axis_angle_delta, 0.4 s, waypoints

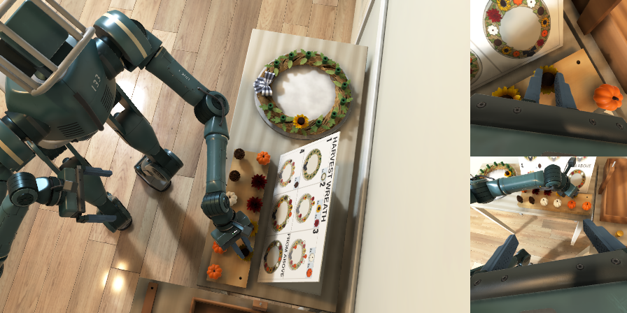R 356 -120 1127, 47 60 -65, 80 -59 3, 110. L 666 50 842, 60 -8 -80, -14 -99 0, 22. Base. Camera 854 -151 2336, -26 25 -93, 73 69 -2

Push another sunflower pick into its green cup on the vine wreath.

right position: 0.1 0.0 0.0
left position: -0.4 0.4 4.5; rotation: 0.41 0.83 0.39 0.3; gripper: 1.6
